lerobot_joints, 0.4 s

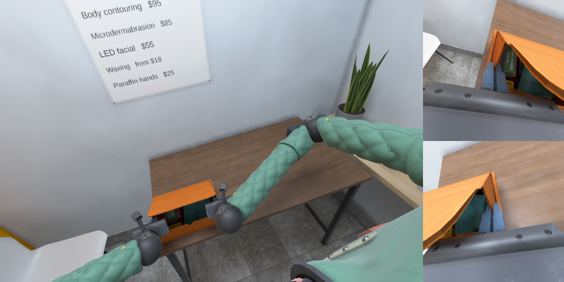R joints 66 14 -108 120 9 -106 115, 577 122 130, 80 -6 -60, -10 -99 -3, 3. L joints 76 78 -120 132 -9 -50 100, 599 382 128, 80 -6 -60, -6 -100 3, 3. Torso joints 815. Base. Camera 100 245 856, 74 -22 -64, -37 -92 -12
{"right_j1.pos": 66.4, "right_j2.pos": 14.1, "right_j3.pos": -107.6, "right_j4.pos": 119.8, "right_j5.pos": 9.3, "right_j6.pos": -105.8, "right_j7.pos": 114.6, "right_grip.pos": 2, "left_j1.pos": 76.3, "left_j2.pos": 77.6, "left_j3.pos": -119.6, "left_j4.pos": 132.0, "left_j5.pos": -8.5, "left_j6.pos": -50.3, "left_j7.pos": 100.2, "left_grip.pos": 3, "t1.pos": 815.3, "forward.pos": 0.0, "left.pos": 0.0, "turn_left.pos": 0.0}

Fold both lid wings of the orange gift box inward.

{"right_j1.pos": 66.0, "right_j2.pos": 14.2, "right_j3.pos": -107.7, "right_j4.pos": 119.8, "right_j5.pos": 8.7, "right_j6.pos": -105.5, "right_j7.pos": 115.0, "right_grip.pos": 3, "left_j1.pos": 75.6, "left_j2.pos": 77.5, "left_j3.pos": -119.5, "left_j4.pos": 131.9, "left_j5.pos": -10.1, "left_j6.pos": -50.6, "left_j7.pos": 101.2, "left_grip.pos": 4, "t1.pos": 815.3, "forward.pos": 0.0, "left.pos": 0.0, "turn_left.pos": 0.0}
